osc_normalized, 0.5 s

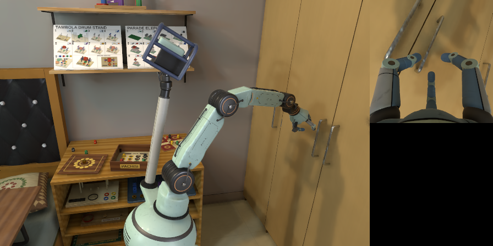R 708 20 364, 77 0 -64, 0 100 1, 47, tips 0 -32 147, 27 16 147, -27 16 146. Base. Camera -368 -893 858, 35 86 -36, 93 -37 1

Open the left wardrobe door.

[0.057, -0.024, -0.022, -0.004, -0.033, 0.004, 0.31, 0.000, 0.000, 0.000, 0.000, 0.000, 0.000, 0.000, 0.000, 0.000, 0.000, 0.000, 0.000]
